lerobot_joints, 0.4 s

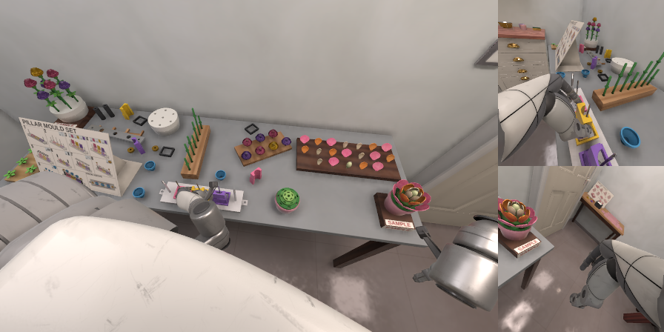R joints 45 73 -71 136 -143 103 -45, 383 -352 200, 0 0 -100, 50 -87 0, 36, tips 13 15 134, 16 86 136, 7 47 80, -11 43 71. L joints -27 13 -25 117 -51 -86 146, 339 373 96, 61 20 -77, 31 -95 0, 27, tips 14 -20 134, 17 -78 135, 7 -49 68, -11 -47 60. Torso joints 917. Base. Head 28 56. Camera 116 32 784, 50 26 -83, 47 -88 0
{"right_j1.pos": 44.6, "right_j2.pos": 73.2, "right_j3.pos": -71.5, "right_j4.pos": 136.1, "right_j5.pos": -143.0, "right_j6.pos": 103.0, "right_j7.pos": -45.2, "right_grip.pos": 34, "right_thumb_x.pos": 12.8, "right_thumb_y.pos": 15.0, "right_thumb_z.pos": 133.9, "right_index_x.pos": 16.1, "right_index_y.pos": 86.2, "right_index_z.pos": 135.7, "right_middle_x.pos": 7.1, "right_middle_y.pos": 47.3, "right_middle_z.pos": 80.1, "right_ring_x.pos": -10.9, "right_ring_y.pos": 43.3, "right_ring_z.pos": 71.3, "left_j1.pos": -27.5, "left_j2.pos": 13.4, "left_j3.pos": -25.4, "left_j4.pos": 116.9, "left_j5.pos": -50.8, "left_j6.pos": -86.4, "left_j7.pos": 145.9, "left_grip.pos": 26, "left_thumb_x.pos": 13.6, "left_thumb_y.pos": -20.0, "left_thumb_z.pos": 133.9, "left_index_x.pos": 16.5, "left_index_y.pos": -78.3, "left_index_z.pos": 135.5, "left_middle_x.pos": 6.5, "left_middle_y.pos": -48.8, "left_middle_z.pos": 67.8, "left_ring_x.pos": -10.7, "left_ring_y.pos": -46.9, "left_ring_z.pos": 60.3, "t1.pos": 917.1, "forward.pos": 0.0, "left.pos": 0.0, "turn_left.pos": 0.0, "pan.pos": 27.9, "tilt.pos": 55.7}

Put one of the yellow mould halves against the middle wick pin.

{"right_j1.pos": 44.6, "right_j2.pos": 73.2, "right_j3.pos": -71.5, "right_j4.pos": 136.1, "right_j5.pos": -143.0, "right_j6.pos": 103.0, "right_j7.pos": -45.2, "right_grip.pos": 34, "right_thumb_x.pos": 12.3, "right_thumb_y.pos": 14.4, "right_thumb_z.pos": 133.9, "right_index_x.pos": 16.1, "right_index_y.pos": 87.1, "right_index_z.pos": 135.6, "right_middle_x.pos": 7.1, "right_middle_y.pos": 47.3, "right_middle_z.pos": 80.2, "right_ring_x.pos": -10.7, "right_ring_y.pos": 43.1, "right_ring_z.pos": 70.9, "left_j1.pos": -27.1, "left_j2.pos": 13.2, "left_j3.pos": -24.9, "left_j4.pos": 115.6, "left_j5.pos": -50.0, "left_j6.pos": -86.1, "left_j7.pos": 145.9, "left_grip.pos": 12, "left_thumb_x.pos": 12.6, "left_thumb_y.pos": -32.0, "left_thumb_z.pos": 131.9, "left_index_x.pos": 17.7, "left_index_y.pos": -66.2, "left_index_z.pos": 133.3, "left_middle_x.pos": 6.5, "left_middle_y.pos": -48.0, "left_middle_z.pos": 68.4, "left_ring_x.pos": -10.7, "left_ring_y.pos": -47.0, "left_ring_z.pos": 60.3, "t1.pos": 917.1, "forward.pos": 0.0, "left.pos": -0.2, "turn_left.pos": 0.0, "pan.pos": 27.9, "tilt.pos": 55.7}
